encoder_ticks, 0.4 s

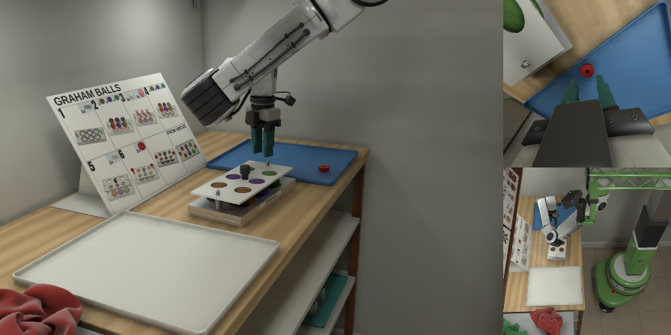R joints -31 53 97 110 -52 -97 -143, 627 -212 66, 0 0 -100, 90 -44 0, 36. Torso joints 541. Base. Camera 128 958 448, 39 -86 -32, -91 -41 -1
1699,2646,3149,3302,1451,942,418,36,541,0,0,2048

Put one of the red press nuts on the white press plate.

1702,2642,3149,3294,1455,946,422,36,541,0,0,2048
